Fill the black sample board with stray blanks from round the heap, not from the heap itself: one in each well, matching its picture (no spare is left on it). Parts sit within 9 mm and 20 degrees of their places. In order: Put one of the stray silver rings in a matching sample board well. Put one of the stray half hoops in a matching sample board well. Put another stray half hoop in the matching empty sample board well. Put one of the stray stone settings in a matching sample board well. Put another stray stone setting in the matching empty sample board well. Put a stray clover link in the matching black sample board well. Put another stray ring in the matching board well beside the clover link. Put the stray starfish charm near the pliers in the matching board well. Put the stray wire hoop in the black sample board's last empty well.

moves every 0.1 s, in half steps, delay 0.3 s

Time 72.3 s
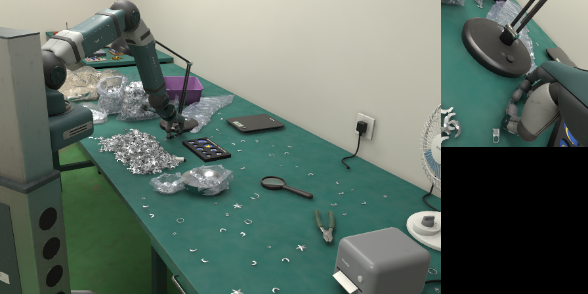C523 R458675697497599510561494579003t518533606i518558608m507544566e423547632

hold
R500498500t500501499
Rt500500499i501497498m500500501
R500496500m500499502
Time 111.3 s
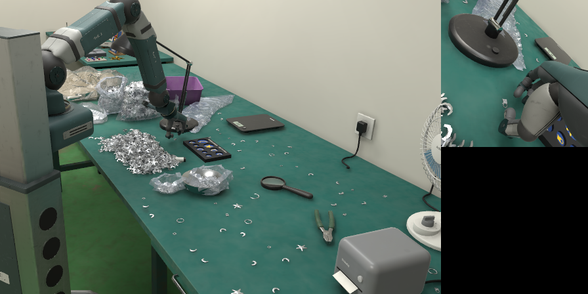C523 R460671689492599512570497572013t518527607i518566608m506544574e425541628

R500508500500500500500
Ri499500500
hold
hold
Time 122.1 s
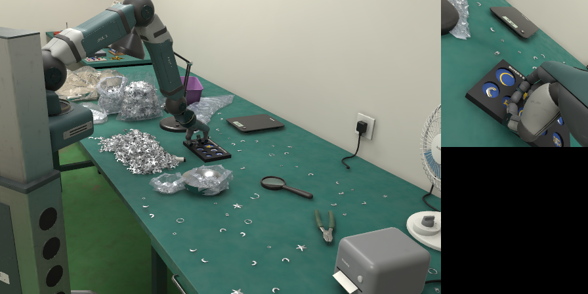C523 R482671669493599514584498554000t518535606i519553608m506544568e437540617

hold
Rm500500502
Ri500501500m500500502
Rm500500502
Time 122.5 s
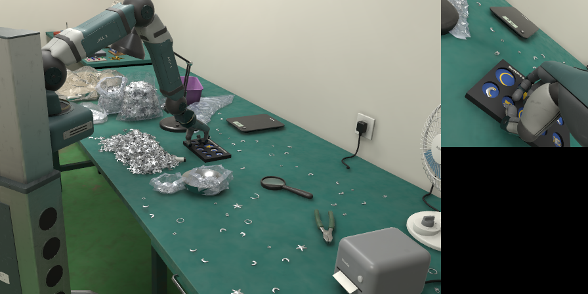C523 R482671669493599514584498554004t517532606i518559608m506544569e437540617

Rm500500502
Rm500500502
Rm500500502
R500498500m500500502
R500494500
R502488501
R513478512501500498500
R528470525501498498500
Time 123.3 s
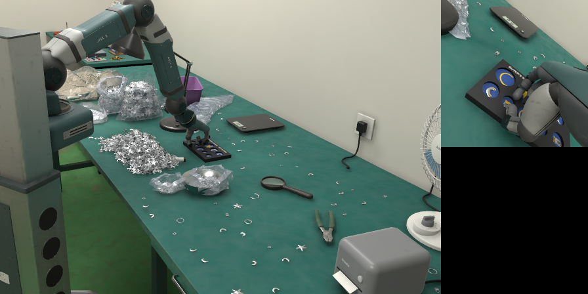C523 R482671669493599514584498554004t517533606i518561608m506543573e437540617

R550472544499496498500
R568478560497496497500t500498500i500502500
R578488567497496497500
R581496570499496496500
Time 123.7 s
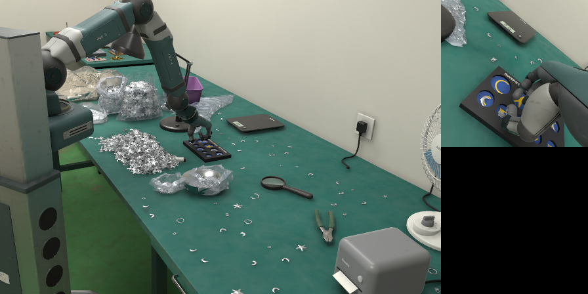C523 R485667671494599514584498555004t517533606i518561608m506543574e436539616

R578510567499496496500
R573520563499496496500
R560522551499496496500
R543520538499496496500
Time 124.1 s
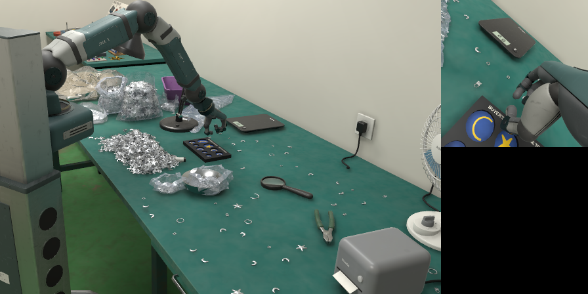C523 R501664685495599512582497557007t517531606i518563608m506543574e439547619

R522514519
hold
hold
hold
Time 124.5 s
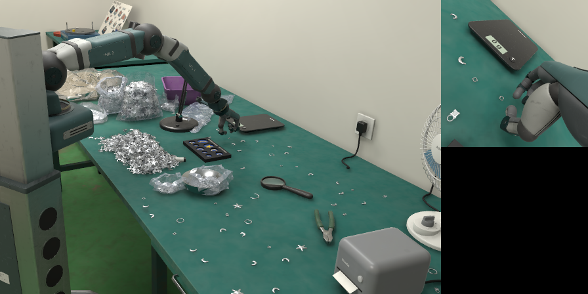C523 R513668696497599510580496560007t517531606i518563608m506543574e443564622

R499506510500498500500
R498512520
R496522520500498500500
R498528514500498500500
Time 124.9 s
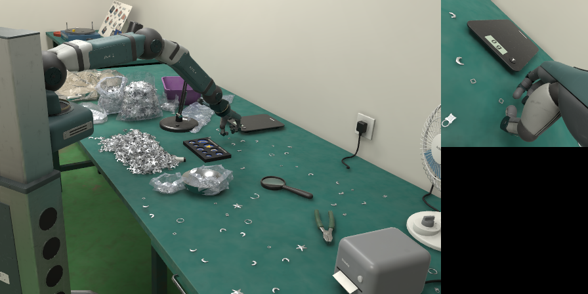C523 R514669696498599510580496560007t517531606i518563608m506543574e443566622

R500526506
R499520502
R500510500
hold
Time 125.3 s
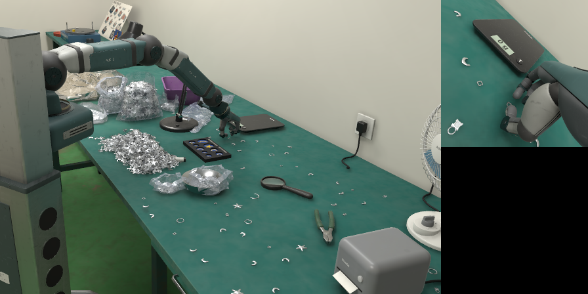C523 R514673700497599510579496561007t517531606i518563608m506543574e442573623

hold
Rt500504501i500495500
hold
Ri500495500
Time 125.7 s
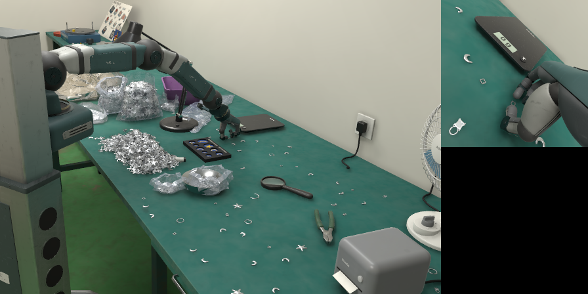C523 R514675700498599510579496561007t517531606i518563608m506543574e442575623

Rt500502501i500496500
hold
Rt500502500
Rt500499500i500498499
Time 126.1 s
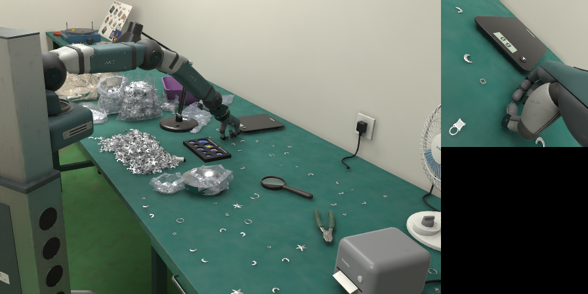C523 R514675700498599510579496561001t517535606i518558608m506543574e442575623

Rt501501499i501496498m500500498
Rt501503498i501495497m500500497
Rm500500497
Rm500500497
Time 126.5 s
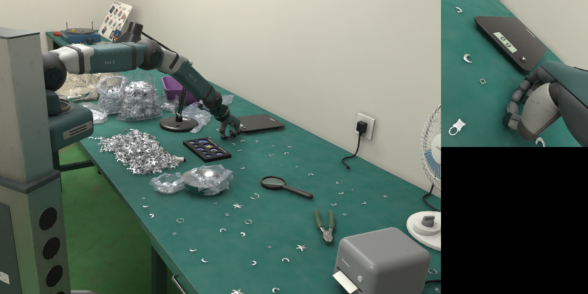C523 R514675700498599510579496561000t517536606i519556608m506543574e442575623

Rt500503499m500500497
Ri501496498m500500497
Rm500500497
hold
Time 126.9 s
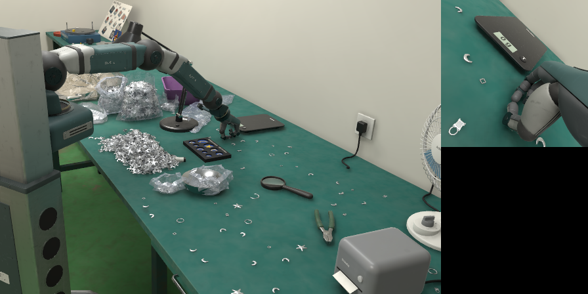C523 R514676700498599510579496561000t518536605i519555607m506543570e442575623

R500500500m500500497
hold
hold
R500498500m500501498
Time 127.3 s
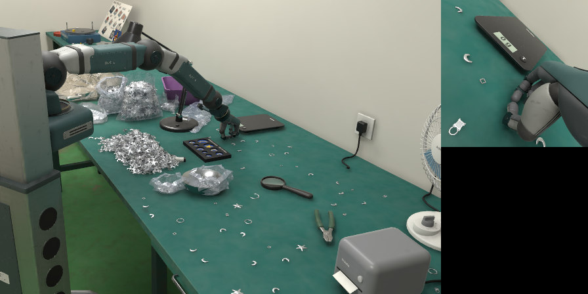C523 R514676700498599510579496561000t518536605i519555607m506543566e442575623

hold
R500498500
hold
R500498500
R500498500
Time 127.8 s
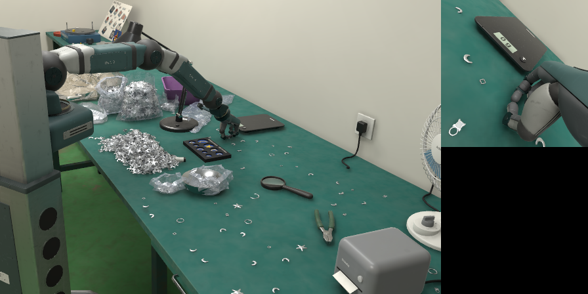C523 R514675700498599510579496561000t518536605i519555607m506544563e442575623

R500496500
R500494500
R500490500
R498486499
R500488500
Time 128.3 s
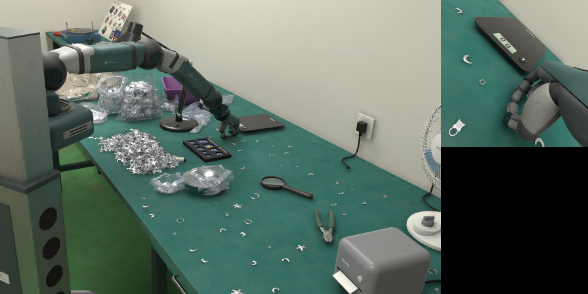C523 R514675700498599510579496561000t518536605i519555607m506544563e442574623

R500494500
hold
hold
R499482489497496497500
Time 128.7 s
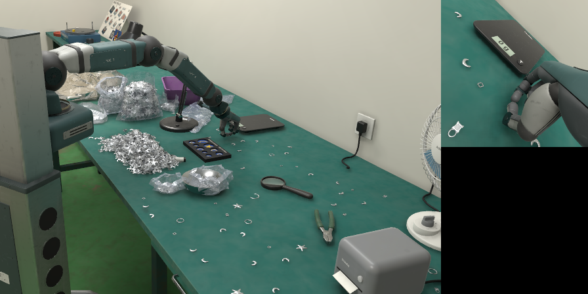C523 R514673700498599510579496561000t518536605i519555607m506544563e442572623

R500466473493492494500t500502499i500497499
R499460446490488491500m500500501
R497468420486488490500t500501500
R495478405484486489500m500500502
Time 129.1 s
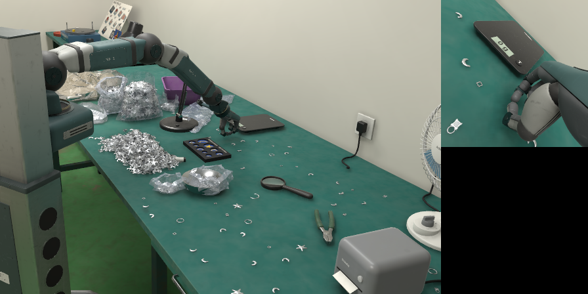C523 R514670699499600508578496563000t518536605i519555607m506544563e442570623

R497486399482486490500i500498499m500500502
R495494396480486490500m500500502
R488498398482484490500m500500502
R467504409483480489500
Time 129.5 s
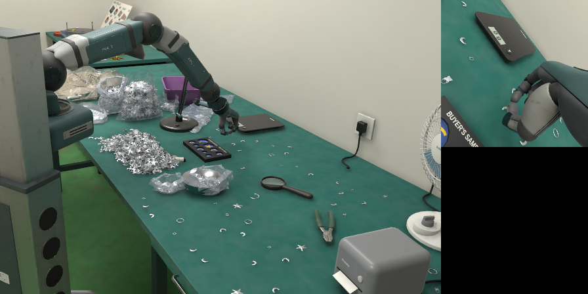C523 R513664681507600499571496570000t518536606i519554608m506544564e443554618

R443510425482476490500m500500502
R424514448482472490500
R415516471484468491500
R425514484484470491500t500501499
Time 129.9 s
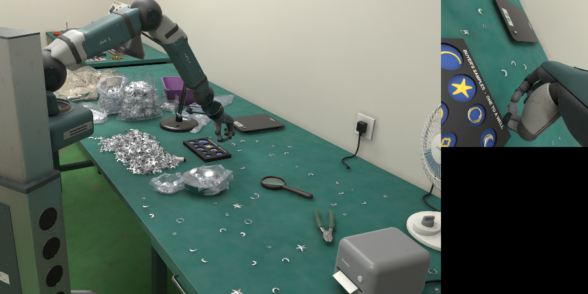C523 R508664661516598488561500579000t518536606i519554608m506544566e443543611

R446510492485474494500
R471506498490484497500
R489502501i500499499
R498500499500500500500
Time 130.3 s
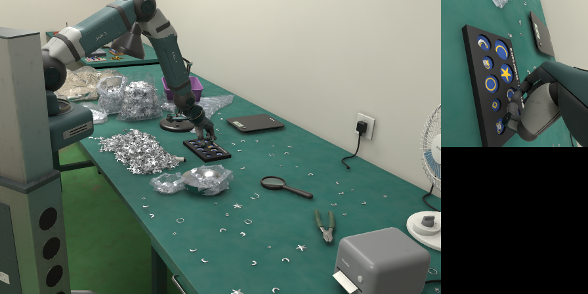C523 R494666655525595482545505589000t518536606i519554608m506544567e439536611

R500498500
hold
hold
hold
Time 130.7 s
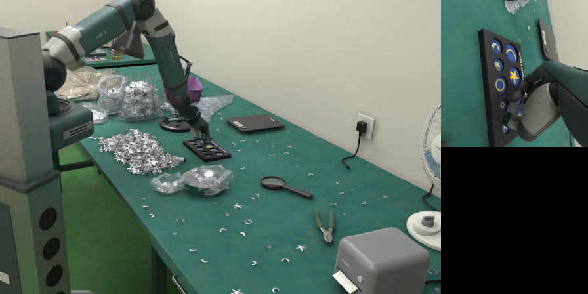C523 R490667654528594480539508592000t518536606i519554608m506544568e438535612

R502508501499500502500
R502514501497500503500
R502518499497500503500
R501516498497500503500
hold
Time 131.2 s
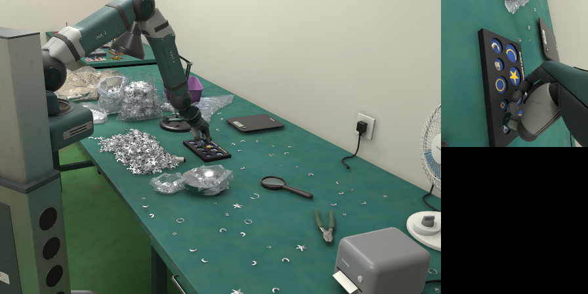C523 R491668655527594479539509592000t518536606i519554608m506544568e438536612

hold
Rt500501500i500499500
R500500500t500499500i500501500
Rt500496501i500503500
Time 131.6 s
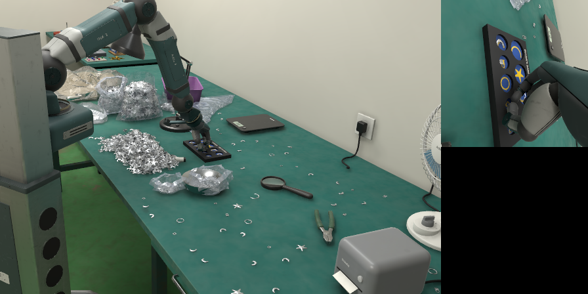C523 R491671654526594478539511592000t518536606i519554608m506544568e439538613

Rt500496500i500504500
Rt500499500i499505500m500500502
hold
Rm500499504
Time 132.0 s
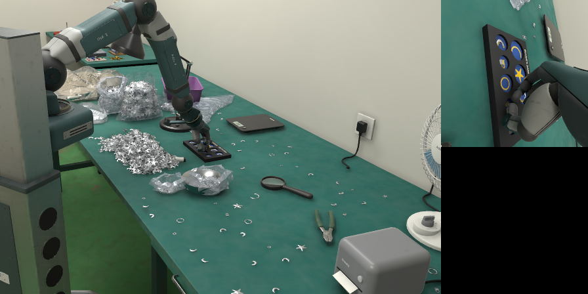C523 R491671654526594478539511592002t518534606i519556608m506544568e439538613

Ri500501500m500499504
hold
Rt500499501m500500502
hold
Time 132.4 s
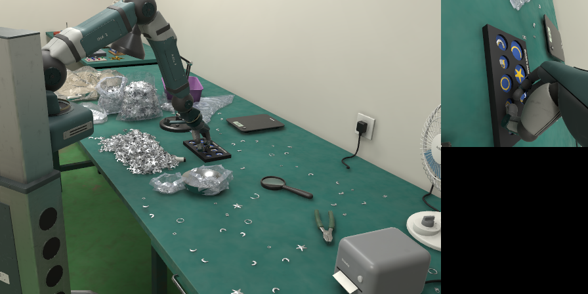C523 R491671654526594478539511592003t518534606i518560608m506543571e439538613

hold
R500494500
R501488498
R506482481500506500500
R512476460502512501500
R519468437503518503500
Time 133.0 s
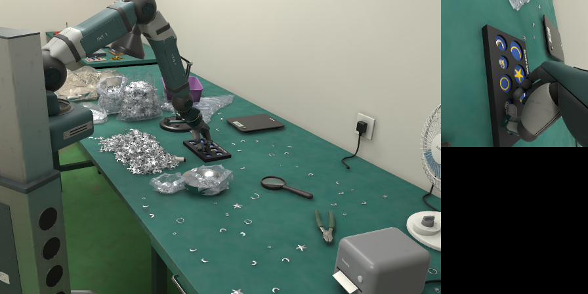C523 R491670654526594478539511592004t518533607i518561608m506543574e439538613

R523462421505526504500
R524458411507530504500
R525456407508530502500
R529458404508532502500
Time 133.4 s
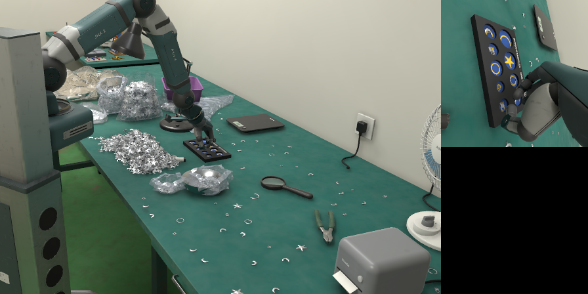C523 R493664645522595477548510587004t518533607i518561608m506543574e439533608

R529462402507532504500t499494500i499506500
R530472398507534504500t499492500i499508500
R531482396508536502500
R531492395508536502500
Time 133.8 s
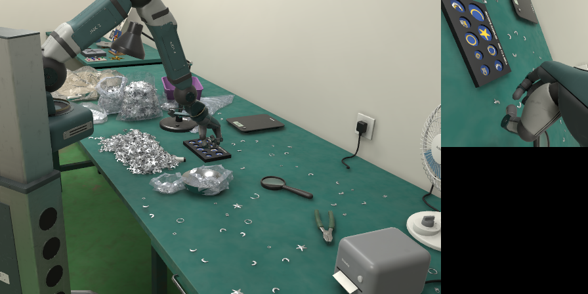C523 R498655626515597479566506575005t518532607i518561608m506543574e439524596

R531496395508536500500
R529500394508538500500
R528500393510538501500
R528500393508538500500
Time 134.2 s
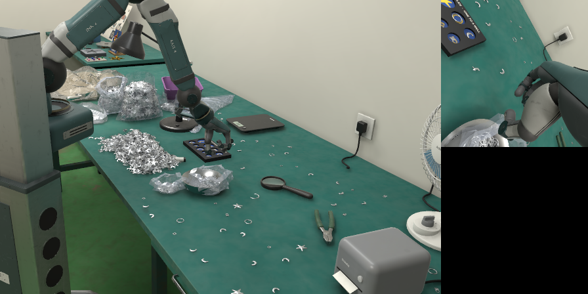C523 R504652605508598482583504555016t517525607i517569608m506543574e441520585

R529500394508536500500
R529500394509536498500
R528502393509536498500
R528510393509534498500
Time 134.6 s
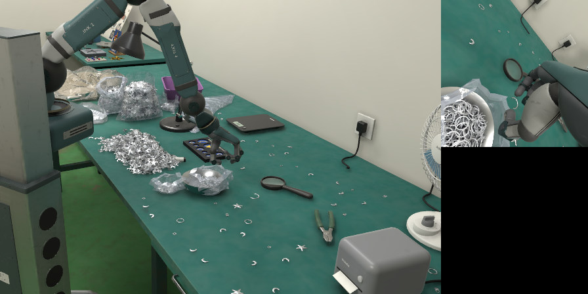C523 R510652584503599488595501531016t517525607i517569608m506543574e443520574

R527520395509534498500
R525534401509532498500
R524546407507530498500
R522554413507528496500m500500501
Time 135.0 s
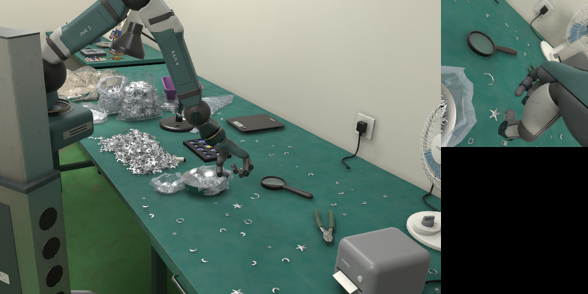C523 R515654563501600494600499505016t517525607i517569608m506543574e446522563

R520554420507526496500
R516546434507522498500
R510532451505516497500
R504516474503510497500
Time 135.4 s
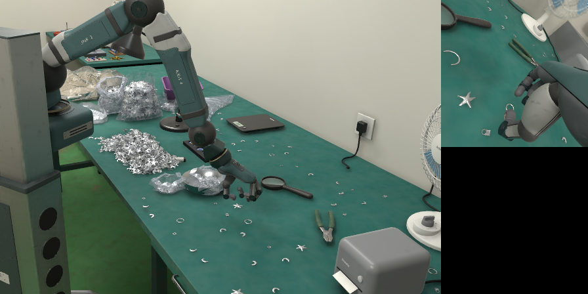C523 R521663545502600500598498483016t517525607i517569608m506543574e452530553

R501506490
hold
hold
R506504508500498500500
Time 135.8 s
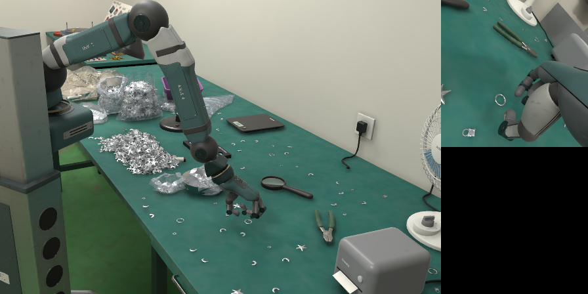C523 R523669537504600504596497473016t517525607i517569608m506543575e455538547

R514510515500496500500
R516520515500496500500
R513526512500496500500
R506526508
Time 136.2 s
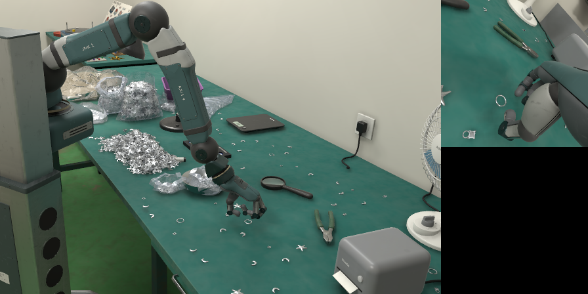C523 R524670537504600504596497473016t517525607i517569608m506543575e456538547

R501520502
R500510500
hold
hold
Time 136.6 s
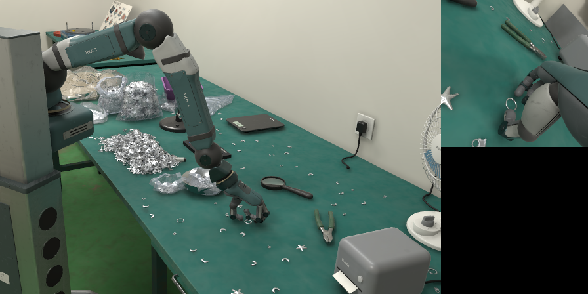C523 R526675539504600503597497475016t517525607i517569608m506543575e458543548

Rt501505500i501495500
R500504500
Ri500495500
Ri500495500
Ri500495500
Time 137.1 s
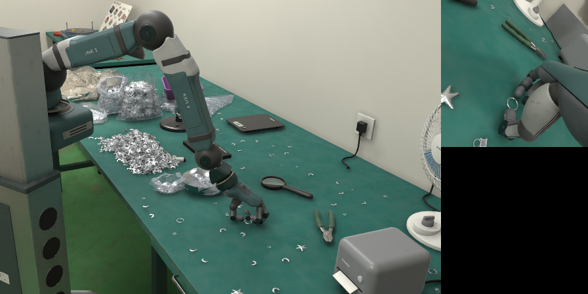C523 R526675539504600503597497475013t517527606i518566608m506543575e458544548

Rt500502500i501495500
Rt500499500i500499499
Rt500502499i500498498m500500498
Ri500497498m500500497
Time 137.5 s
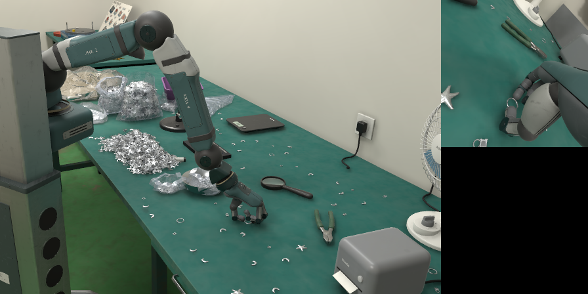C523 R526675539504600503597497475008t518529606i518561608m506543575e458544548

Rt500503500m500500497
Ri501496499m500500497
Rt500502499m500500497
hold
